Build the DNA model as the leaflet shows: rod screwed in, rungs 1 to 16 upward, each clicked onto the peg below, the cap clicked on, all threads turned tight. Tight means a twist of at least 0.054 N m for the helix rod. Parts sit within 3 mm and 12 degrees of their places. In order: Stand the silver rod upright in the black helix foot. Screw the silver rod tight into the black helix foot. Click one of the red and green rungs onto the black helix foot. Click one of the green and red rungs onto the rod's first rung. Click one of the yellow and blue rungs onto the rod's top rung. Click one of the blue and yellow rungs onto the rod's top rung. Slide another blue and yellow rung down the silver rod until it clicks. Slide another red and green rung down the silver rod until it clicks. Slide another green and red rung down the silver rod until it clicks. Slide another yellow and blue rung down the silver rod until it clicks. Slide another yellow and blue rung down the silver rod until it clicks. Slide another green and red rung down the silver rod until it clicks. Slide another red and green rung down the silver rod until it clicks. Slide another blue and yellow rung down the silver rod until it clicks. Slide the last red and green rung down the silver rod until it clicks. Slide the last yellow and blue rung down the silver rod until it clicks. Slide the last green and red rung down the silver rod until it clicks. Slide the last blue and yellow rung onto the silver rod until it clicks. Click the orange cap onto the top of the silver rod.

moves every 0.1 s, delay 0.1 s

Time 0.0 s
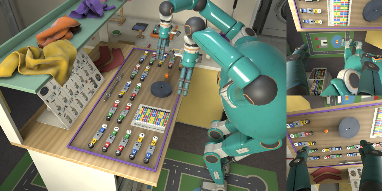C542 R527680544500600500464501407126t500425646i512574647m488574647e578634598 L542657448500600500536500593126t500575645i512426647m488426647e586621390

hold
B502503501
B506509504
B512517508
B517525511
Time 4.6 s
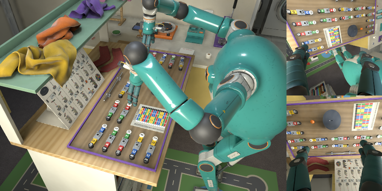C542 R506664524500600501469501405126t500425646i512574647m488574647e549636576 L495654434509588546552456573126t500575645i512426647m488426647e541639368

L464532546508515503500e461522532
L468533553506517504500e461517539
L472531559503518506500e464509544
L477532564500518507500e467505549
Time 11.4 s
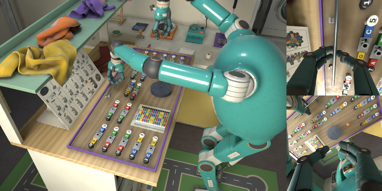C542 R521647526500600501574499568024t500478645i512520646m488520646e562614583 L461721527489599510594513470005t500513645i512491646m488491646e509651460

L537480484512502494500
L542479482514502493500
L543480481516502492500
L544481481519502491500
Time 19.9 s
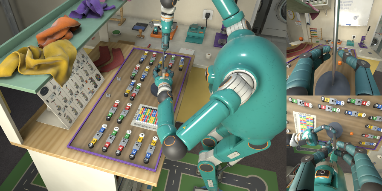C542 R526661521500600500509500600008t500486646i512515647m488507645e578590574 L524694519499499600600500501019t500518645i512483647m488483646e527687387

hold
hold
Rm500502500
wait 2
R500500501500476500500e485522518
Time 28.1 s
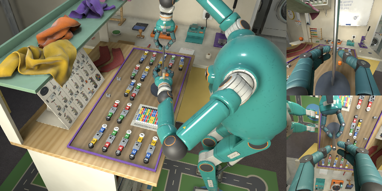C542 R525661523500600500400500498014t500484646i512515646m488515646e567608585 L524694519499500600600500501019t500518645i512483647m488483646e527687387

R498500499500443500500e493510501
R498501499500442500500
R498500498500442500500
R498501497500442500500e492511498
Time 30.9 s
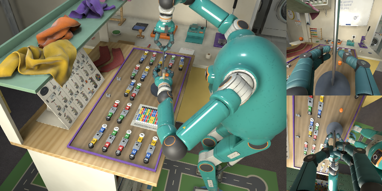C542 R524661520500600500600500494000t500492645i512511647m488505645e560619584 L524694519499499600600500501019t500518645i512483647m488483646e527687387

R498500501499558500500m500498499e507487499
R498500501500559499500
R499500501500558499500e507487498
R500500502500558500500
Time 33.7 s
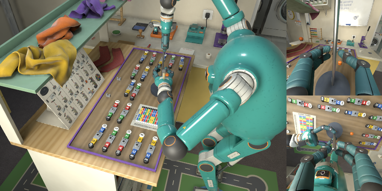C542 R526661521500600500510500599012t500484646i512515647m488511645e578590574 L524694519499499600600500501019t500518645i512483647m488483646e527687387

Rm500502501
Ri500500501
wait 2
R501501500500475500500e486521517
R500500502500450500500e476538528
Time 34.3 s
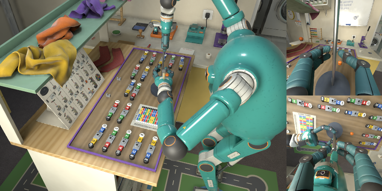C542 R526661521500600500510500599013t500484645i512515647m488515646e578590574 L524694519499499600600500501019t500518645i512483647m488483646e527687387

R498501505500443500500
R498500504500443500500
R499499502500442500500
R498500501500441501500e492514506
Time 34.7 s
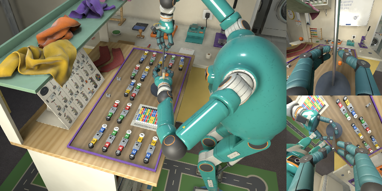C542 R526662522500600500444500583013t500484645i512515647m488515647e570603583 L524694520499500600600500501019t500518645i512483647m488483646e527687387

R497501501500441501500
R498501501501442500500e493510502
R497500500501443500500e494508500
R497499499500444500500
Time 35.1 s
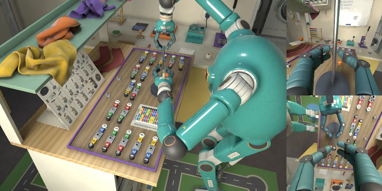C542 R525662523500600500400500497013t500484645i512515647m488515647e566609585 L524694519499500600600500501019t500518645i512483647m488483646e527687387

R498501499500444500500e493511501
R498501498500442500500
R498500497500442500500
R499500497501442500500e492511498
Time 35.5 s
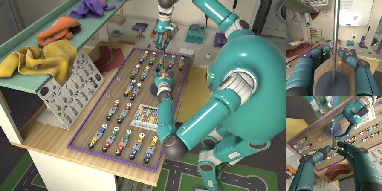C542 R524661522500600500437500422013t500484645i512515647m488515647e563613585 L524693519499499600600500501019t500518645i512483647m488483646e527687387

R499500498501442500500
R500500497500442500500
R500500497500442500500e493511498
R501500498500442500500
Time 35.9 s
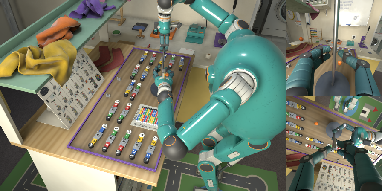C542 R523661521500600500520500402013t500484645i512515647m488515647e559619584 L524694519499499600600500501019t500518645i512483647m488483646e527687387

R502500498500442500500e499501499
R502501498500442500500e500499499
R503500498500442501500e501498500
R503501499500441500500e500500500
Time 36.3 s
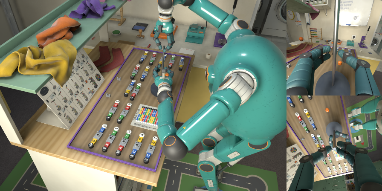C542 R524661520501600500588499453013t500484645i512515647m488515647e558621584 L524693519499499600600500501019t500518645i512483647m488483646e527687387

R503498500500441500500
R503500501500442500500t500502500i500496499m500497500e498506501
R502501501500442501500t500504500i500494499m500495500
R502500501500445501500i500494500m500495500e497508501
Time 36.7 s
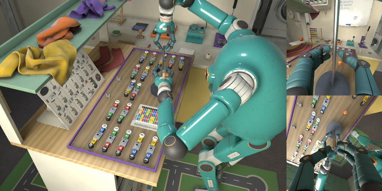C542 R525661520501600500596499529013t500484645i512515647m488515647e558623584 L524694519499499600600500501019t500518645i512483647m488483646e527687387

R502500501500464500500t500504500i500495500m500495500
R500500500500486500500t500504501i500501500m500495500
Rt500504500m500495500
R500500500t500500499i500496498m500499499
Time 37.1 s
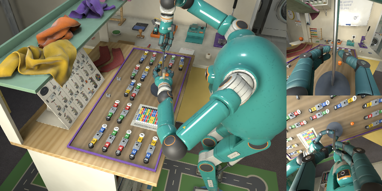C542 R526661520500600500558500581003t500489645i512511647m488508647e557625584 L524693519500499600600500500019t500518645i512483647m488483646e527687387

R500500500500503500500t500502498i500491497m500498498
R499500500500523500500i500492498
R498500499500545500500t500502499i500495499m500500499e504489499
R497500499500556500500t500503499
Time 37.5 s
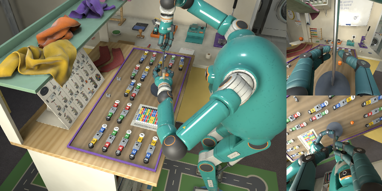C542 R526662520500600500569500572001t500490645i512510647m488505645e557625584 L524694519499499600600500501019t500518645i512483647m488483646e527687387

R497500499500558500500i500495498m500499500e505487498
R497500500499559499500t500504498i500494497
R497500501500558500500t500505498i500493497m500498500e507487500
R497500501500558500500t500506497m500498499
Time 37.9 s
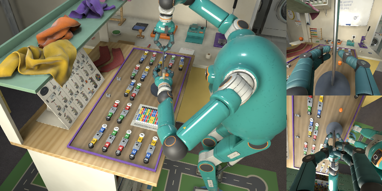C542 R525662520500600500600500494000t500490645i512510647m488505645e559619584 L524694519499499600600500501019t500518645i512483647m488483646e527688387

R498500501500558500500i500492497m500498499
R498500502500558500500e508487500
R498500502500558500500
R499500502500558500500e508488500
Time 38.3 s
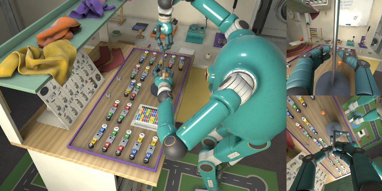C542 R524662520500600500567500426000t500491644i512510647m488503644e562614583 L524694519499499600600500501019t500518645i512483647m488483646e527687387

R500500502499559500500
R500500502499558500500e510486500
R501500502500558500500
R502500502500558500500e509486497
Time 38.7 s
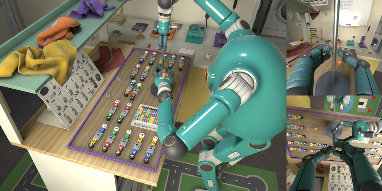C542 R523662522500600500485500401000t500490644i512509647m488503644e566608583 L524694519500499600600500500019t500518645i512483647m488483646e527687387

R502500502500559500500
R502500501500558500500e510485495
R502500500500558500500
R503500499500559500500e510485494
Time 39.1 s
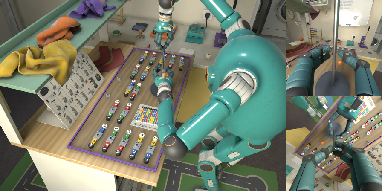C542 R524662523500600500409500458000t500490644i512509646m488503644e570602582 L524694519499499600600500501019t500518645i512483647m488483646e527687387

R502500499499558500500
R502500498499558500500e511484491
R502500498500558500500
R501500497500557499500
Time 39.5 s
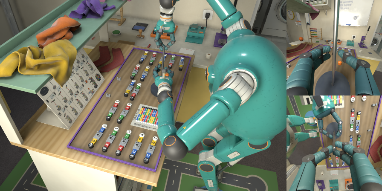C542 R526662522500600500410500544000t500490644i512509647m488503644e574595579 L524694519499499600600500501019t500518645i512483647m488483646e527688387

R501500497500556499500e505492493
R500500497500556500500e501497497
R500500497500555500500i500493498
R500500498500539500500t500502499i500497499
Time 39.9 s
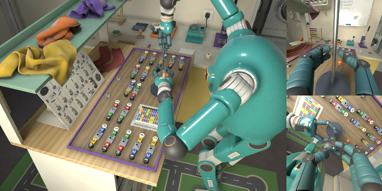C542 R526662521500600500475500597000t500490644i512509647m488503644e576592576 L524693519499499600600500501019t500518645i512483647m488483646e527687387

R500500499500516500500t500499500i500500499m500501500
Rt500498500i500501500m500502500
Rt500497500i500502500m500504500
Rt500496500i500503500m500504500
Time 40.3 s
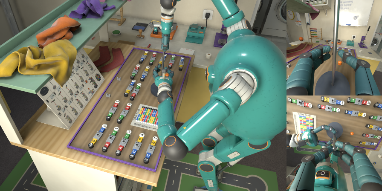C542 R526662521500600500510500599001t500489644i512511647m488503644e577590574 L524694519499499600600500501019t500518645i512483647m488483646e527688387

R500500500t500497500
Rt500499500
Ri500502500m500505502
Rt500499501i500501500m500506502
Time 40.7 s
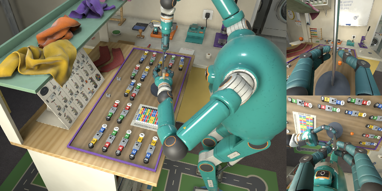C542 R526662521500600500510500600007t500486644i512514647m488507644e577590574 L524694519499499600600500501019t500518645i512483647m488483646e527688387

Rm500506502
Rm500504501
Rm500503501
Rt500499500
R500500501500482500500e489517513
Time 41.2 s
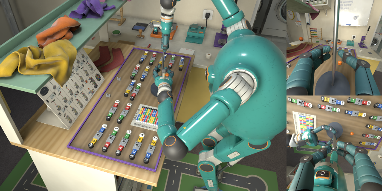C542 R526662521500600500510500600012t500485645i512515647m488514646e577590574 L524694519499499600600500501019t500518645i512483647m488483646e527688387

R500500502500458500500e482529522
R499501504500446500500
R499499503500443501500
R499500502500442500500
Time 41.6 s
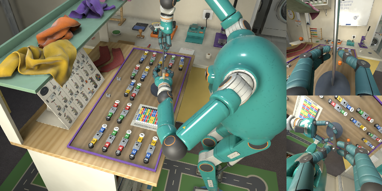C542 R526662522500600500459500591014t500484645i512515647m488515647e572599580 L524694519499500600600500501019t500518645i512483647m488483646e527687387

R498500502500441500500e491514506
R497500501500441500500
R497500500500443500500
R497501500500443500500e493512503
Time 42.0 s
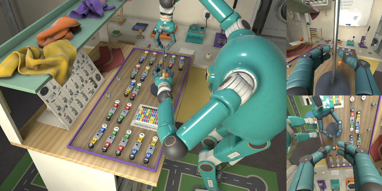C542 R525662522500600500403500526014t500484645i512515647m488515647e568606584 L524693519499499600600500501019t500518645i512483647m488483646e527687387

R497500500500444501500e496506500
R498500499501443501500
R498500498501442500500e492511500
R498500498500442500500
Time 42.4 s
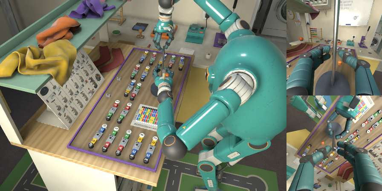C542 R524662522500600500418500443014t500484645i512515647m488515647e565611585 L524694519499499600600500501019t500518645i512483647m488483646e527687387

R499500498500442500500
R499501498501442500500e493512500
R499500497500442500500
R501500497500442500500e492512498
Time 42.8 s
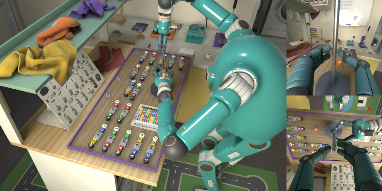C542 R523662522500600500480500402014t500484645i512515647m488515647e561616585 L524694519499499600600500501019t500518645i512483647m488483646e527687387

R501500498501442500500
R501500498500442500500e494511499
R501501498500442500500e498503499
R503500498500442501500e501498500
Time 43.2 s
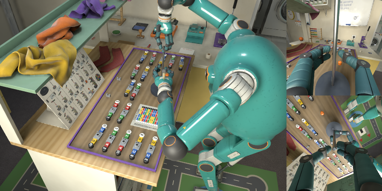C542 R524662520500600500572499430014t500484645i512515647m488515647e558622584 L524694519499499600600500501019t500518645i512483647m488483646e527687387

R503499498500442500500e499501499
R503500500500441500500e498504500
R502500500500441500500i500499500m500499500e500503502
R502500501500442501500t500505500i500494500m500495500e501499501
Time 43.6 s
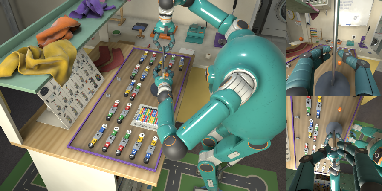C542 R525662520501600500599500512014t500484645i512515647m488515647e558622584 L524694519499499600600500501019t500518645i512483647m488483646e527687387

R503500501500442501500
R502500501500457500500t500505500i500494500m500495500e498506501
R501501500500481500500t500505500i500499499m500495500
R500500500500496500500t500505500m500495500
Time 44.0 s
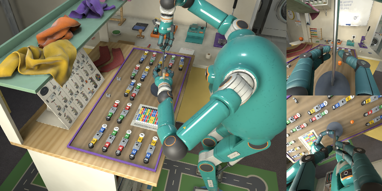C542 R526662520500600500561500579005t500488645i512511647m488510647e558624585 L524694519499499600600500501019t500518645i512483647m488483646e527687387

Rt500501500i500496499m500499500
Rt500503498i500492497m500498498
R499500500500515500500
R498500499500539500500t500503498i500494498m500499499
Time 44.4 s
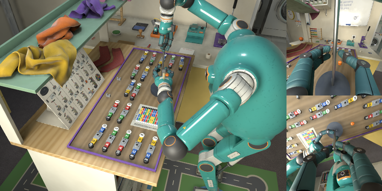C542 R526662520500600500558500581001t500490646i512511647m488506646e558624585 L524694519499499600600500501019t500518645i512483647m488483646e527687387

R498500499500554500500e505487498
R498500499500558500500t500504498i500494498m500499500
R497500500500559500500t500505498i500493498e506486498
R497500500500558500500t500506498i500492498m500498500
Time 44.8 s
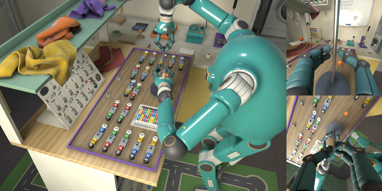C542 R525662520500600500597500523000t500490645i512510647m488505645e559620584 L524694519499499600600500501019t500518645i512483647m488483646e527687387

R498500500500558500500i500492497m500498499
R498500501499558500500t500507497i500491497m500498499e507487499
R498500502499558500500t500508497m500497499
R498500502500559500500e508487499
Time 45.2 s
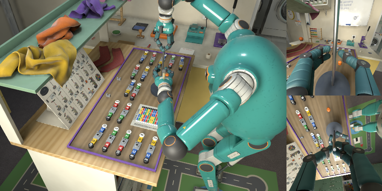C542 R524662520500600500580500439000t500491645i512510647m488503645e562614584 L524694519499499600600500501019t500518645i512483647m488483646e527687387

R499500502500559500500
R499500502500558500500i500491496e508487498
R500500502499558500500
R501500502499558500500e510486498
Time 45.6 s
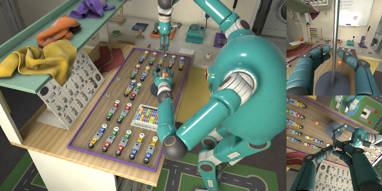C542 R523662521500600500503500400000t500491645i512509647m488502644e565609583 L524694519499499600600500501019t500518645i512483647m488483646e527687387

R501500502500558500500
R502500501500558500500e509486496
R502500501500558500500t500507497i500493497m500501500
R502500500499558500500t500506497i500494498e510485494
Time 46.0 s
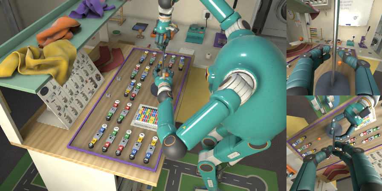C542 R524662522500600500424500435000t500491645i512509647m488502644e570603582 L524693519500499600600500500019t500518645i512483647m488483646e527687387

R502500500499558500500t500507497i500493498
R502499500500558500500m500499499e510484491
R501500500500558499500t500508496i500493497
R501500499500558500500e510484488
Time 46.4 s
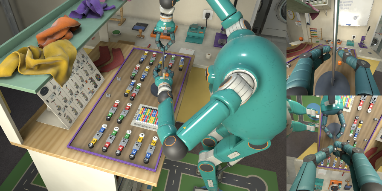C542 R525662522500600500401500517000t500491645i512508647m488502644e574596579 L524693519499499600600500501019t500518645i512483647m488483646e527687387

R501500500500558500500i500493497m500499500e508489491
R501499500500557500500e503496496
R501500500500556499500t500505498i500496498m500500501e500500499
R501500500500556499500t500500499i500502499m500505501e499501500
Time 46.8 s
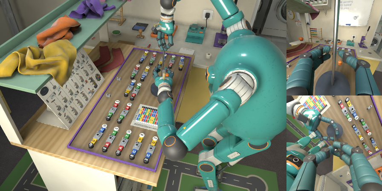C542 R526662521500600500449500586000t500493644i512505646m488502644e577592576 L524694519499499600600500501019t500518645i512483647m488483646e527687387

R501500500501545500500t500493501i500508501m500510502
R501499500501523500500t500491502i500511502m500512502
Rt500491502i500512502m500511502
Rt500496501i500509501m500505501
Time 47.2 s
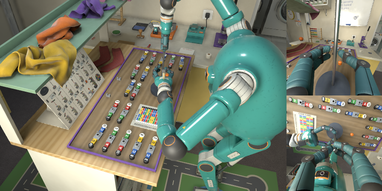C542 R526662521500600500509500600005t500488645i512510646m488510646e577591574 L524693519500499600600500500019t500518645i512483647m488483646e527687387

R501500500500500500500i500503500m500501500
Ri500499500
hold
R500501501500488500500e492511509
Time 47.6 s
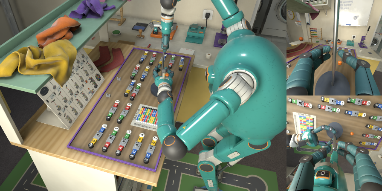C542 R526662521500600500510500599015t500483646i512516647m488515647e577591574 L524694519499499600600500501019t500518645i512483647m488483646e527687387

R500501502500465500500e482526520
R499500504500449500500
R499500504500444500500
R499500502500442500500
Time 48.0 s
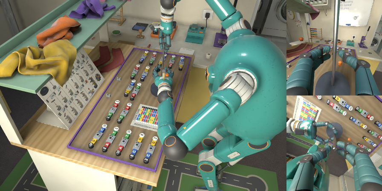C542 R526662522500600500465500594014t500483646i512515647m488515647e572599581 L524693519499499600600500501019t500518645i512483647m488483646e527688387

R498500501500441500500e491515506
R497500501500442500500
R498500501501442500500
R498500501500443500500e493511502
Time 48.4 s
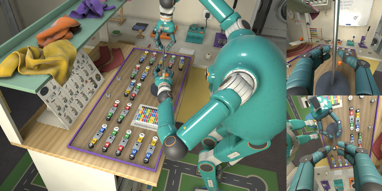C542 R525662522500600500405500532014t500483646i512515647m488515647e568606584 L524694519499499600600500501019t500518645i512483647m488483646e527688387

R497500500500443500500e497506502
R497500499500444501500
R498500498500443501500
R498501499501442500500e492512500
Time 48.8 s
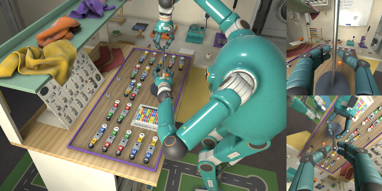C542 R524662522500600500414500449014t500483646i512515647m488515647e565611585 L524693519499499600600500501019t500518645i512483647m488483646e527687387

R498500498501442500500
R499500497500442500500e492511498
R499501497500442500500
R500500497500442500500
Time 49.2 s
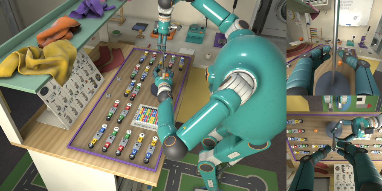C542 R523662522500600500474500403014t500483646i512515647m488515647e562616585 L524694519499499600600500501019t500518645i512483647m488483646e527687387

R501500498501442500500e493511498
R501500498501442500500
R502500498500442500500e497505499
R502500498500441500500e501498500
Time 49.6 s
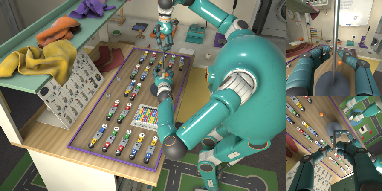C542 R524662521500600500558500419014t500483646i512515647m488515647e558622584 L524694519499499600600500501019t500518645i512483647m488483646e527687387

R503500499500442500500
R503500499500442500500e499504501
R502501500500441500500e502497501
R502500501500442501500t500506500i500495500m500494500e502497501
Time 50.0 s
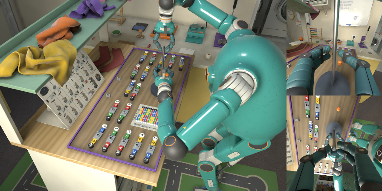C542 R525662520501600500600499494014t500483646i512515647m488515647e558623584 L524694519499499600600500501019t500518645i512483647m488483646e527687387

R503500501500442500500
R502500501500451500500t500506500i500495500m500494500
R501500500500474500500t500506500i500494500m500494500e499504501
R500500500500492500500t500504500i500499500m500494500
